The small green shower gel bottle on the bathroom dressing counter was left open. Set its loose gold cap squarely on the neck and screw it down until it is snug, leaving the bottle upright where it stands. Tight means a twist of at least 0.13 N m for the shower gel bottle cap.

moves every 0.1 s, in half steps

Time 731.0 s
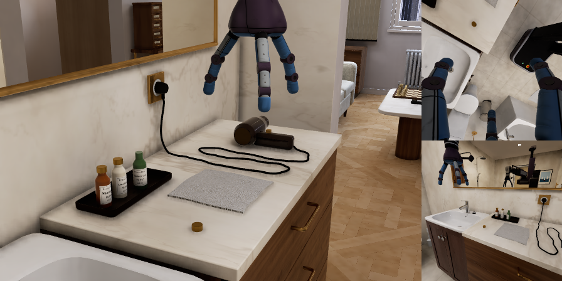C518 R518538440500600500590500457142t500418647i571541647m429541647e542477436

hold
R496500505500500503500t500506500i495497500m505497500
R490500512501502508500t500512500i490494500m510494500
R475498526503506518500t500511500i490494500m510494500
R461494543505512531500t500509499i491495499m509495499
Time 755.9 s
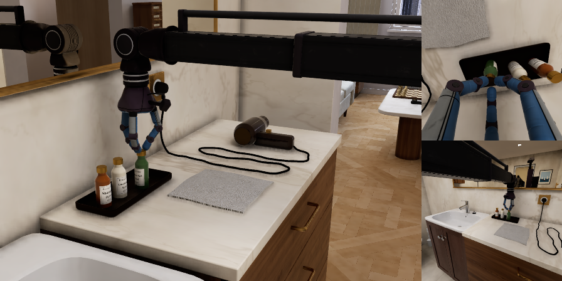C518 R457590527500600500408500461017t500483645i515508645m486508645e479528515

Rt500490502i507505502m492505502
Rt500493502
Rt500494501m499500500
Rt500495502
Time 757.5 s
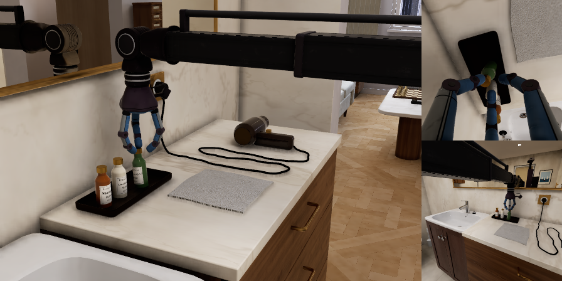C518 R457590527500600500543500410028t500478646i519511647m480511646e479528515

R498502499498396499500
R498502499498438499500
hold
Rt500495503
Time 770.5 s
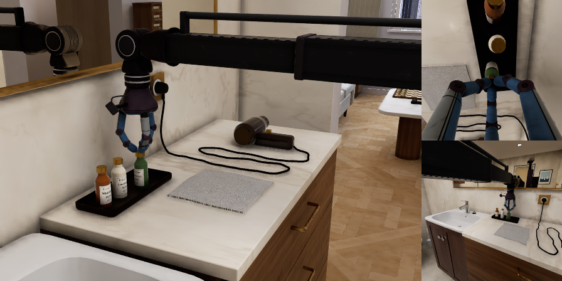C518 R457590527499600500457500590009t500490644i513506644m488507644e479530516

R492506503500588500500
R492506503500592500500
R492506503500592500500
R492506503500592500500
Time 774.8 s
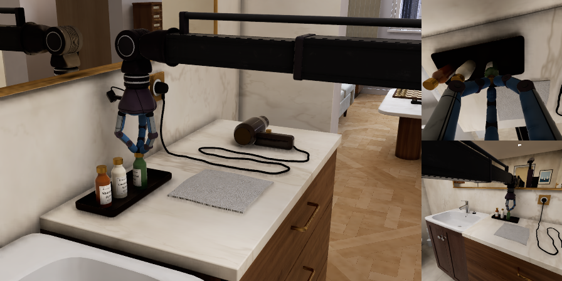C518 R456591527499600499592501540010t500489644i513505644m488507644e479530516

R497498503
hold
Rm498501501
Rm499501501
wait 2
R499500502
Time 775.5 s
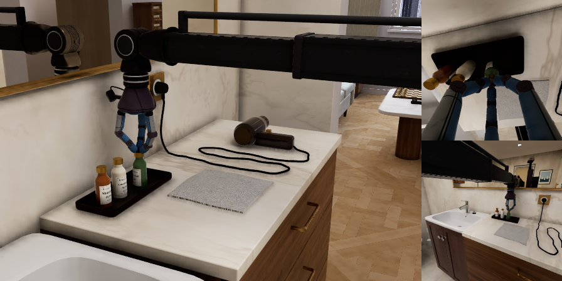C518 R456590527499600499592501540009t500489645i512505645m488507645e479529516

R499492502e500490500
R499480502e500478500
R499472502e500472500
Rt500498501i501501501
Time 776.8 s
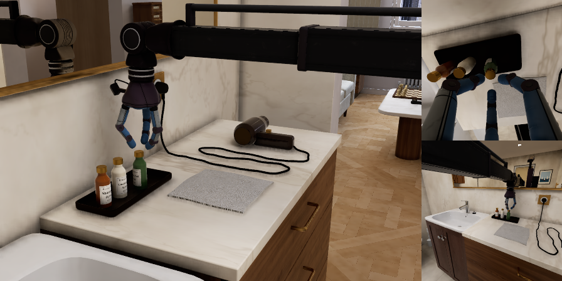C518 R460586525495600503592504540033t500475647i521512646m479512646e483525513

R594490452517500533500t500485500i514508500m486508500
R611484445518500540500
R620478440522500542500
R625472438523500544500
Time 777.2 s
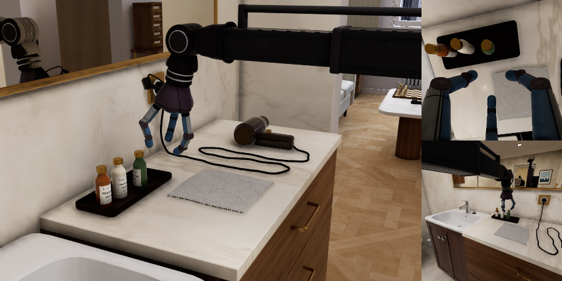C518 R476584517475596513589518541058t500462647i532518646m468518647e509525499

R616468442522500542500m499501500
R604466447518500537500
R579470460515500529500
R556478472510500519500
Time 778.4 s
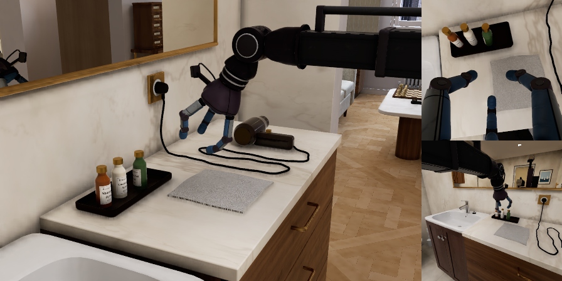C518 R494578508455586525584532544059t500462647i532519646m467519647e543525480

hold
hold
hold
hold
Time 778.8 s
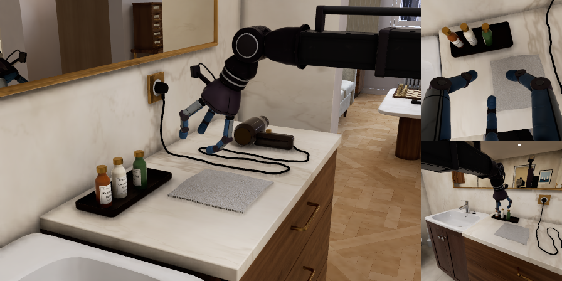C518 R494578507455586524584532544059t500462647i532519646m467519647e543525480

done
